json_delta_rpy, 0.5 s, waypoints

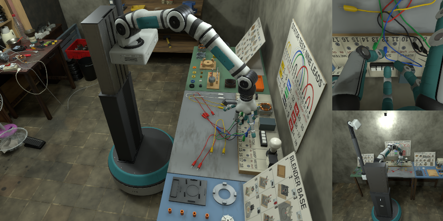R 707 -286 134, 8 1 -100, 80 59 7, 28, tips 0 -23 147, 113 -36 129, 13 17 147, -13 17 147, -113 -37 129. Base. Camera 557 -1238 1017, -19 73 -66, 98 20 -7

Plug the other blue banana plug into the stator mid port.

{"arm": {"position": {"x": -105.0, "y": 40.1, "z": -20.0}, "rotation": {"roll": -0.6, "pitch": 4.3, "yaw": 3.9}, "thumb": {"thumb_x": 0.0, "thumb_y": 0.1, "thumb_z": -0.3}, "index": {"index_x": -0.2, "index_y": -0.4, "index_z": -0.3}, "middle": {"middle_x": 0.5, "middle_y": 1.2, "middle_z": 0.2}, "ring": {"ring_x": -0.6, "ring_y": 1.2, "ring_z": 0.2}, "little": {"little_x": 0.0, "little_y": 1.1, "little_z": 0.1}}, "base": {"forward": 0.5, "left": -0.5, "turn_left": 0.0}}
